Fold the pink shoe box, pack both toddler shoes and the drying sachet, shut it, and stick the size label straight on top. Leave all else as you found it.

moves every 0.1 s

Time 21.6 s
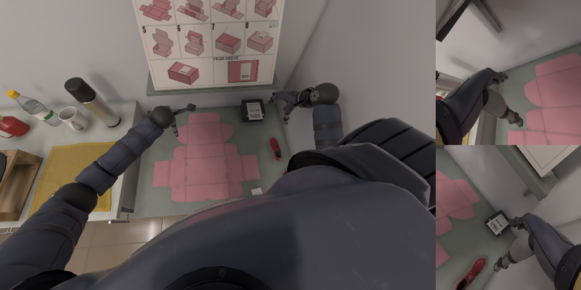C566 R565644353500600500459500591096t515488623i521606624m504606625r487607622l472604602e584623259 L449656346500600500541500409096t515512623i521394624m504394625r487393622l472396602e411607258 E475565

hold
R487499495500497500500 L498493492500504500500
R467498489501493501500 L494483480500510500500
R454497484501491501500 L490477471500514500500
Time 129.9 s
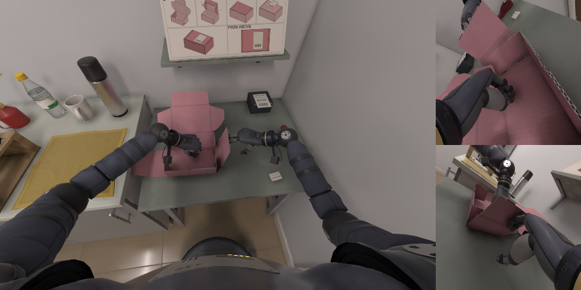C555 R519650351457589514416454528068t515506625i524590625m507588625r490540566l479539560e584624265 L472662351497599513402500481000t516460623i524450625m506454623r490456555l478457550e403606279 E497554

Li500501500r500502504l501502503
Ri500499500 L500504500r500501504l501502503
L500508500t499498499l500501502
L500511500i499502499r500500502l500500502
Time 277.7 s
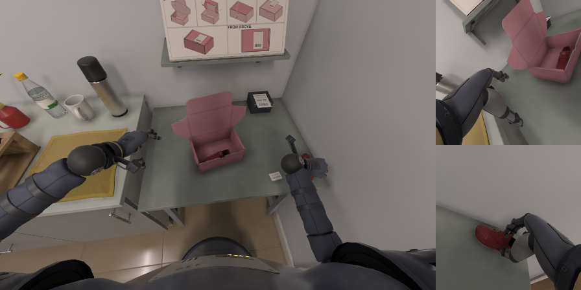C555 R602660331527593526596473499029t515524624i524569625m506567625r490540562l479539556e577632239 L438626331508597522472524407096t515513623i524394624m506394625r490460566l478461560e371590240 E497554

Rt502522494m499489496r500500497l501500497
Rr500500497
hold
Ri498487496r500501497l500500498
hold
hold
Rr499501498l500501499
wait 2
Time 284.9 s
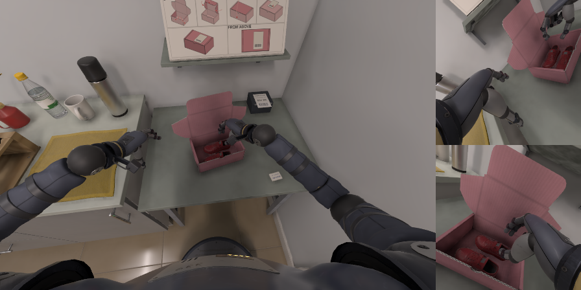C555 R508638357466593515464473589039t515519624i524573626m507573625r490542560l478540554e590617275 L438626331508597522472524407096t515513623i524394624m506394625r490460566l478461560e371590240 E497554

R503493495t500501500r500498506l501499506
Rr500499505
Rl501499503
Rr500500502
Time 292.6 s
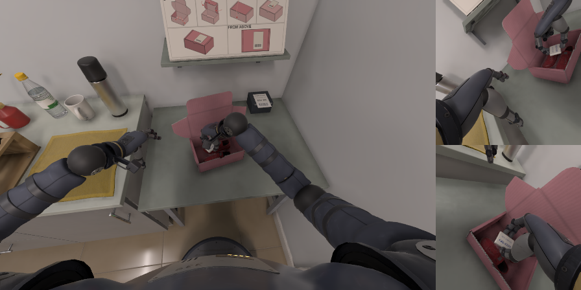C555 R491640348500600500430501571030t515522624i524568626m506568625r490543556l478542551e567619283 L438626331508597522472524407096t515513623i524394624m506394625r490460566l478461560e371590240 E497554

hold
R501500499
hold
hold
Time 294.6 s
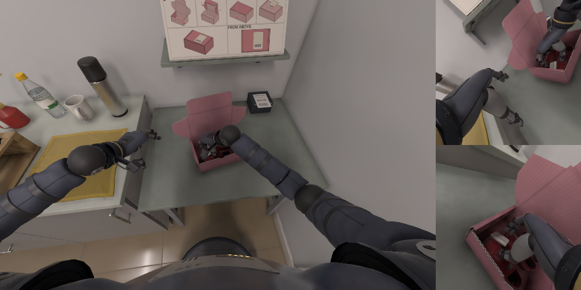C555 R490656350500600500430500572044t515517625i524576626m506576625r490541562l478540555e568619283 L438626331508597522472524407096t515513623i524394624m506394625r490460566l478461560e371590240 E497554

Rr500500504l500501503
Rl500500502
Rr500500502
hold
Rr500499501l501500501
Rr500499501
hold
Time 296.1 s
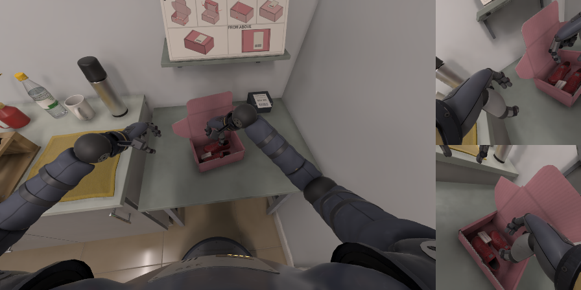C555 R498635352496600499432498574042t515518625i523575626m506575625r490540566l478539559e574615287 L442622338523595520494522403052t515487625i524423625m506418626r490460566l478461560e377598245 E497554

R546488514496508509500 L506493511497491491500t500498500i500502500m500505500
R548492515496508510500 L506494512498492491500t500498500m500504500
R548492515496508509500 L505494512498492492500t500496499i500504499m500503499r500500499l501500499
R547491515496509509500 L505494511498492492500t500498500i500501500m500502500l501500500
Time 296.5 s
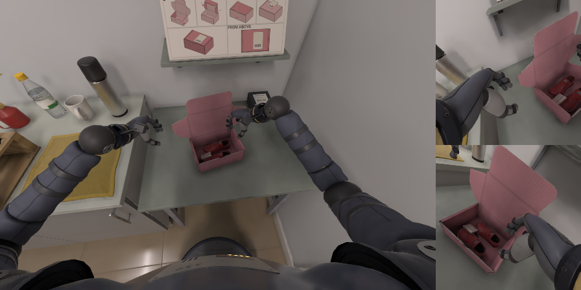C555 R520629359480598494444493583041t515518625i523575626m506575625r490540566l478539559e586613283 L445619344534592520511517402040t515481624i524427625m506425625r490460566l479461559e381603250 E497554

R547492515496509509500 L505494511497492491500
R544491516496508510500 L505494511497492491500
R539489518496508510500 L505494511498491491500i500499500
R529487520495509510500 L505495511498491492500
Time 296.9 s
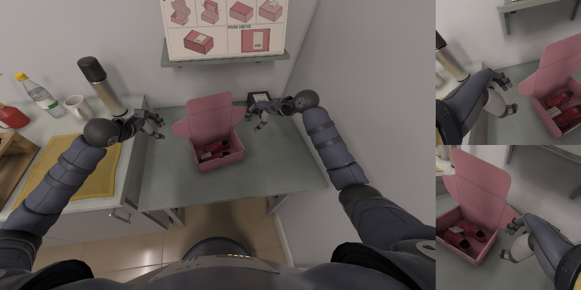C555 R538625366464593492457491590041t515518625i523575626m506575625r490540566l478539559e595611280 L447616349544587521526510404041t515482625i524425625m506425626r490460566l479461559e386607254 E497554

R517484524494509510500 L505494512497492492500
R504481529492509510500 L504494512497492491500
R493478532492509511500 L504495511497492491500
R487477533492509512500 L505494511498492491500
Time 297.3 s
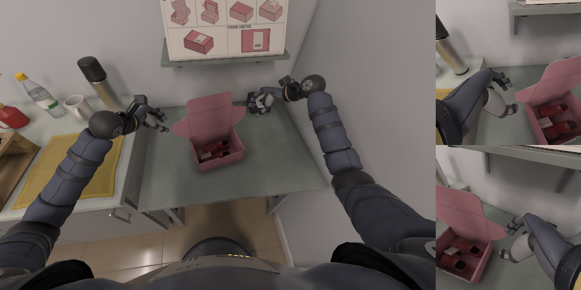C555 R538616379447584487470496595041t515518625i523575626m506575625r490540566l478539559e590606288 L450613354553582523538502408042t515482625i524425625m506425626r490460566l479461559e392610259 E497554

R486478531492508511500 L505494510498492492500
R492486519495505506500 L503497506499495495500
R498495506
hold
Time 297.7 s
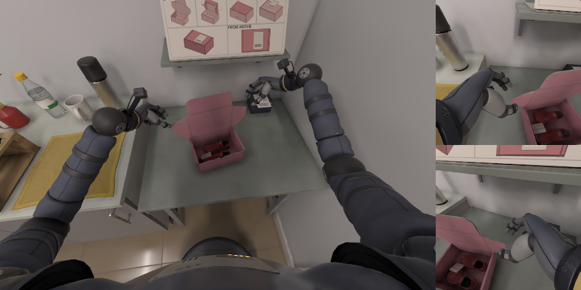C555 R535611386440579485476500597041t515518625i523575626m506575625r490540566l478539559e585601296 L451612357556579525544498410042t515482625i524425625m506425626r490460566l479461559e396612261 E497554

hold
hold
R494509499t500504500i500494500m500496500 L506507503500501501500t500495500i500504500m500505500
R488516498t500505500m500495500 L512514506500502501500i500505500
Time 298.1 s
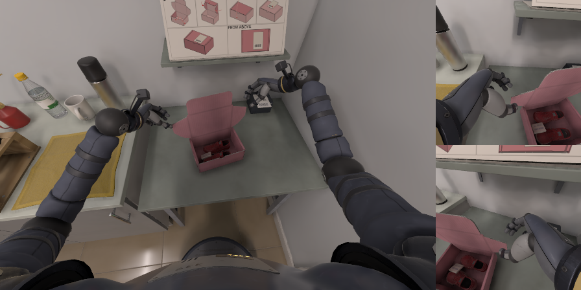C555 R533613385440579485476500597037t515520625i523571626m506573625r490540566l478539559e584602296 L453614357556579525543498410037t515479625i524427625m506428626r490460566l479461559e396612262 E497554

R485519497500501500500t500505500m500495500 L514516507501502500500t500494500i500505500m500505500
R486519497t500504499i500497499m500498499 L513516507501502500500t500497499i500501500m500502499
R486519496t501510498i500495499m500496499r500501498l501500498 L513516506501502501500t500490498i499504499m500505498r500500499l500500499
R486517496t500501500i501500500m500499500r500501500l501500500 L513514506501502501500t500497500i500502500m500502500r499500500l500501500
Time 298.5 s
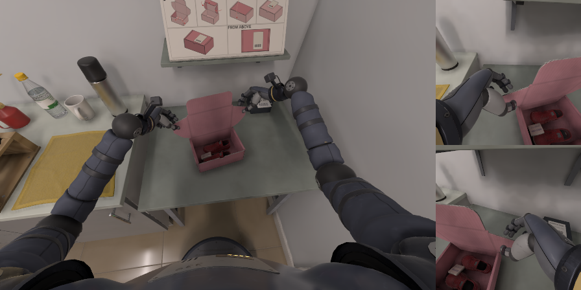C555 R528620384440579486477500597026t515526624i523567625m506569625r490540565l479539559e581606293 L458621360556579524540499408027t515473624i524431625m506432624r490460565l479461559e401615263 E497554

R492510498r500500501l500500501 L508509504t500494499i500504500m500503500r500500498l500500499
Rl500500501 Lt500504501i500499501m500498501r500500501l500500501
Ri500501500 Li500499500
Rt500504500i500495500m500496500 Lt500499501i500504500m500503501
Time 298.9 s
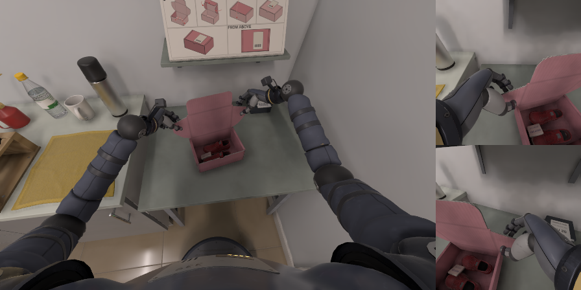C555 R526623384440579486477500597028t515525624i524568625m506568625r490540566l479539560e580607293 L460623361556579524539500408026t515473624i524432625m506432625r490460566l479461560e402616263 E497554

Rt500505500 Lt500496500
R500500500t500505500i500494500m500495500 Lt500495500i500505500m500505500
Rt500504500i500494500m500495500 Lt500495500i500505500m500506500
Rt500504500i500494500m500495500 Lt500496500i500505500m500506500
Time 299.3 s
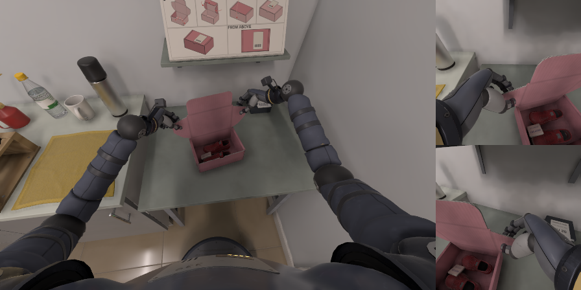C555 R526623384440579486477500597014t515531624i524560626m506562625r490540566l479539560e580608293 L460623361556579524539500408013t515467625i524439625m506440626r490460566l479461560e402616263 E497554

Rt500504500i500494500m500495500 Lt500496500i500505500m500506500
Rt500504500i499494500m500495500 Lt500495500i500505500m500506499
Rt500505500i499494500m500495500 Li500505500m500506499
Rt500505500i500495499m500495500 Lt499495500i500506500m500506500
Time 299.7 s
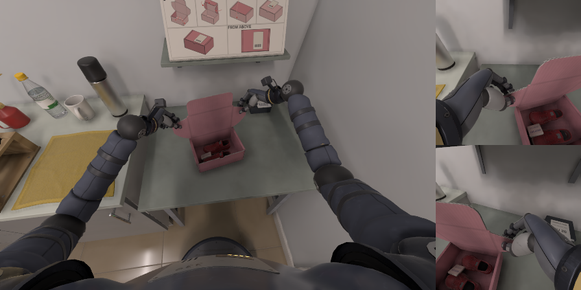C555 R526623384440579486477500597004t515536624i524554626m506556625r490540566l479539560e580608293 L460623361556579524539500408003t516463625i524444626m506446625r490460566l479461560e402616263 E497554

Rt500505500i500496499m500495500 Lt499498500m500501500
Rt500501500m500499500 Lt501491496i499503498m500503497r500500499l500500499
Rt501509497i498494498m500497498r500500499l500500499 Lt502482493i498506497m500507495r500500497l500500497
Rt502518492i497491496m499493495r500500497l500500497 Lt503477490i497509495m499510494l501500497
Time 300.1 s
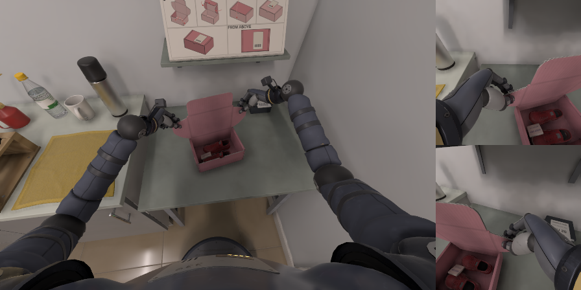C555 R526623384440579486477500597000t516538625i524552626m506554625r490540566l479539559e580607293 L460623361556579524539500408000t515460624i523447625m507446625r490460564l479461558e402616263 E497554

Rt502523490i497488495m499490494l501500497 Lt502479491r500500497
Rm499491495r500500497 Lm499511494r500500497l501499497
Ri497488495m499491495r500500497l501501497 Lr500500497
Rr500500497 Lr500500497l500500498
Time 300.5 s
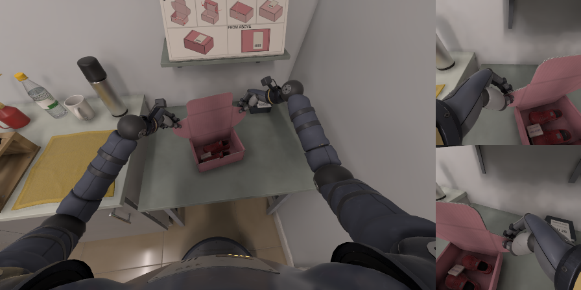C555 R525623384440579486477500597000t515539624i525551625m506553624r490540562l479540555e580608293 L460623361556579524539500408000t515460624i522447625m506447625r490460561l479460555e402616263 E497554

Rr500500497l500500498 Lr500500497l500500498
Rr500500497l500500498
Lr500499498l500499498
hold
Rr500501498l500501499
Lr499499499l500499499
hold
Ri495488495r499501499l500501499
Lr500499499
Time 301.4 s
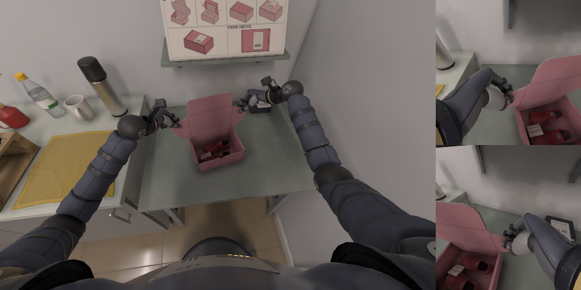C555 R525623384440579486477500597000t515539624i525551625m505553624r491541557l479541552e580608293 L460623361556579524539500408000t515460624i522447625m506447625r490458557l478458551e402616263 E497554

hold
Rm500491496r500502499
hold
L499499500500501500500
R502500498500502500500 L499499502500502500500
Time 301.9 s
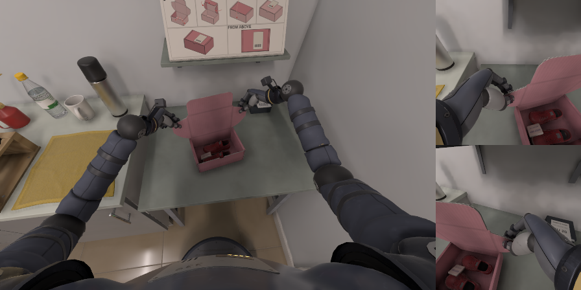C555 R525623384440579486478500597000t515539624i521551626m506553625r490543556l478542551e580608293 L460623361556579523538500407000t515460624i523447625m506447625r490458556l478458551e402616263 E497554

R503500495500504500500 L498499504500503500500
R503500492500506500500 L498500506500505500500
R504500491500507500500 L498500507500507500500
R504500491500507500500 L498499507500507500500
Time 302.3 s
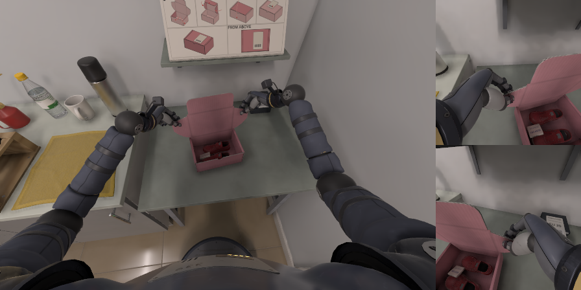C555 R527623381439579492487500599000t515539624i521552626m506553625r490543556l478542551e582611288 L460623364558579518530500405000t515460624i523447625m506447625r490458556l478458551e401614265 E497554

R503500491500506500500 L498499508500507500500
R503500491500506500500 L498500508500507500500
R503500491500506500500 L498499508500506500500
R502500492500505500500 L499499506500505500500
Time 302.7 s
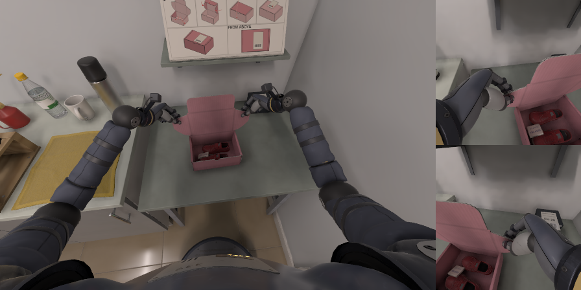C555 R528623377438579498496499600000t515539624i521552626m506553625r490543556l478542551e584614283 L460623367560579512521500402000t515460624i523447625m506447625r490458556l478458551e400611269 E497554

R501500494500504500500 L499499504500504500500
R501500497 Li499509497m499512494r500499500
hold
hold
hold
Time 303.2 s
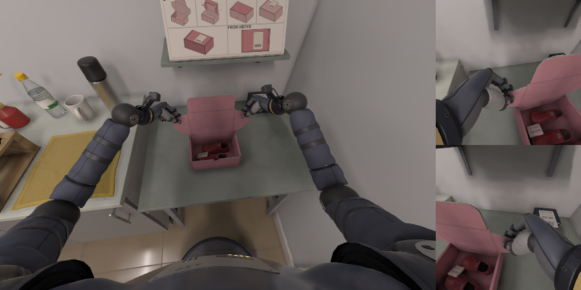C555 R528623376438579500499499600000t515539624i521552626m506553625r490543556l478542551e584615281 L460623368560579511518500402000t515460624i524447625m507447625r490457556l478458551e400610270 E497554

R500500498500508499500 L500500499500494500500
R500500496500515499500 L500500497500487500500e504507495
R500500495500517500500 L501500495500485500500
R499500496500518500500 L501499496500485500500
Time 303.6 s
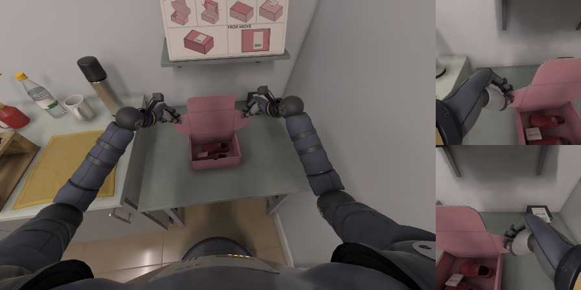C555 R528623375440579511517499599000t514539624i521551626m506553625r490543556l478542551e582619278 L460623367558579520533500405000t515460624i524448625m507447625r490457556l478458551e401613268 E497554

R499500497500518500500 L501500497500484500500i498507497m498513493
R499500496500517500500 L501500497500484500500
R499500491500511500500i500489495m499489494 L501500496500485500500
R497500487 L501500495500486500500t505479491
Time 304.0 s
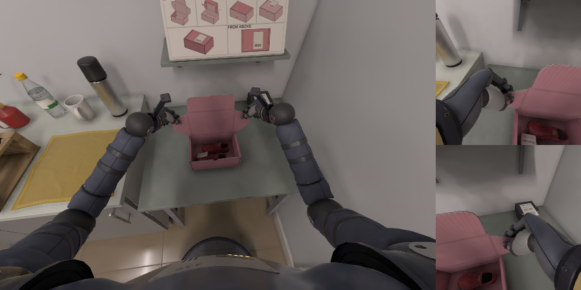C555 R528623373444579525539499592000t514540624i522550625m506555626r490543556l478542551e576623273 L460623366552579533554500416000t514460624i523449625m505446626r490457556l478458551e408618266 E497554

R495500487 L503500492499491500500
R492500488i497491496m500488493 L507500490
R489500488 L510500489500500500500
R486500489t503515494i497493497m499491495 L513500489
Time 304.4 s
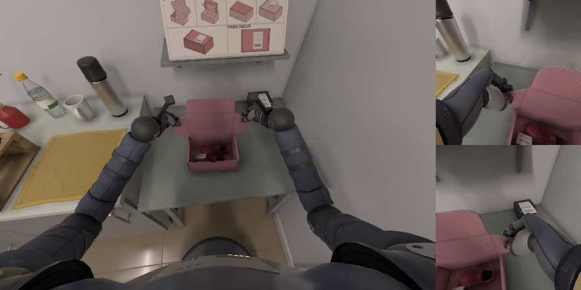C555 R527623368445579525540499592000t512541623i525551625m507555625r490543556l478542551e575625270 L460623362548579537561500421000t513459623i523448625m505445626r490457556l478458551e411620264 E497554

R486501491500498500500t502504499i499497499m498496499 L517500490
R489501493501497498500t502497501i500499500m499500500 L519500492t503485494i499508497m500509495
R492502494501496498500t502496501i500500499m500501500 L516500494500503501500t499494498i499505498m500501499
R495503494501496497500t502499500i500499499m500500499 L510501495500504503500t497500499i499502499m500496501
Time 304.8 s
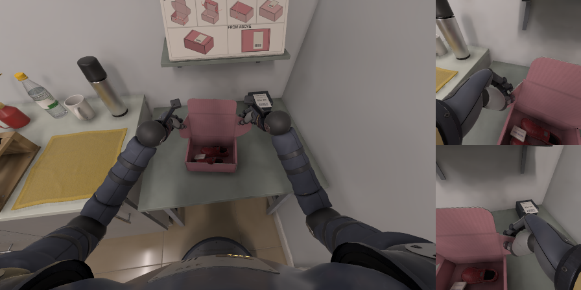C555 R524623366446580525538497592000t512539624i526552626m506556626r490543556l478542551e575626269 L465622359548579538562501421000t517460624i524444626m505449624r490457556l478458551e413621264 E497554

R495503495501497497500t501499500i500501500m500501500 L508503495500504503500t497501499i499500499m500495501
R495503495501497498500t501497500i500504500m500504500 L508503496500504503500t498499499i500502499m500497501
R496503495501497498500t502489500i500514500m500509500r500498505l500498504 L507502496500504503500t499500500i500501500m500498501e496497502
R496503495500498498500t502495500i499507500m500502500l500499503 L507502496500504503500t499504500i500497499m500494500r500500501l500500501
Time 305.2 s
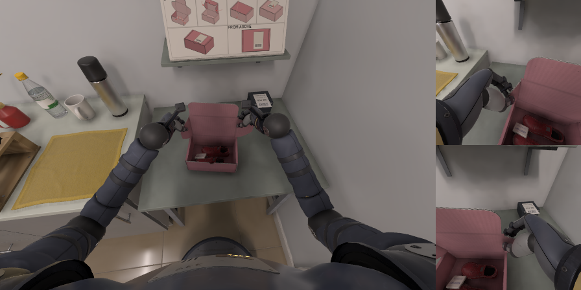C555 R523623363449582525534493594010t514534624i525557625m506561625r490543557l478541552e576626268 L467623357545581537558505419004t515462624i524441626m505445625r490457556l478458551e412621264 E497554

R495503496500499499500t501492500i499510500m500507500r500496507l501497504 L507502496500504503500t499510500i500493499m500491500r500501502l500501501
R494504496t501497501i499504500m500504500r500499508l501499504 L508502496500503503500t500506500i500497499m501496500r500503504l501503503
R494504496t500494501i499507500m500507500r500500509 L508501496t501508500i500494499m501493500r500503504l500501503
R493505495t500497500i499504500m500503500r500500507l500501503 L508501497t501505501i500496499r500503504l501502503
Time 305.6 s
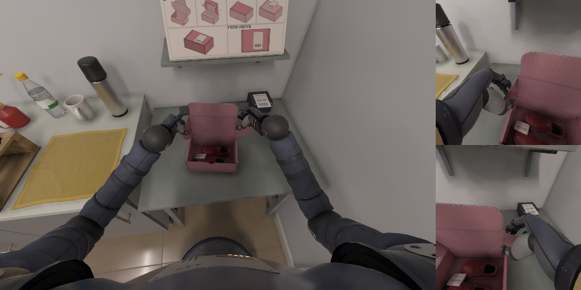C555 R522623362450583525534492594023t515527624i524566625m506566626r490540564l479539557e576626267 L468623356542583536556507417019t514469624i523433626m506438625r490459559l479460553e412621264 E497554

R493506496t500495500i500506500m500505500r500500505l500500502 L508501497t500506501i500495499m500493500r500500505l500500505
R492507496t500498500i500502500m500502500 L508501497t500505500i501497499m500495500
R490507495t500494500i500505500m500506500r500500502 L508501498t500505500i501497499m500495500r500499503
R488507495t500497500i500503500m500503500r500500502 L508500498t500505500i501498500m500495500
